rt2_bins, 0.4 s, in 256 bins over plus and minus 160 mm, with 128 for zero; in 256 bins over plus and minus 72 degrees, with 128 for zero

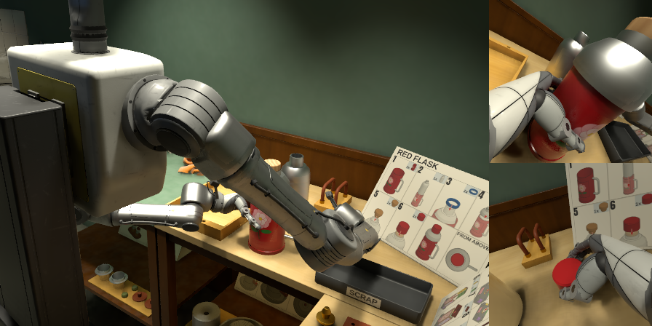R 769 -201 30, 30 66 -69, 91 -42 0, 59, tips 12 12 134, 27 86 135, 7 88 135, -11 46 60. L 549 -73 101, 19 -92 -34, -98 -20 0, 104, tips 9 11 132, 25 -111 134, 7 -110 135, -11 -109 131. Base. Camera -387 -760 752, 71 59 -38, 65 -76 3

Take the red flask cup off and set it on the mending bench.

0 128 128 128 128 128 128 106 126 89 139 130 149 132 129 151 135 128 128 128 128 128 128 128 128 128 32 128 128 128 128 128 128 128 128 128 128 128 128 128 128 128
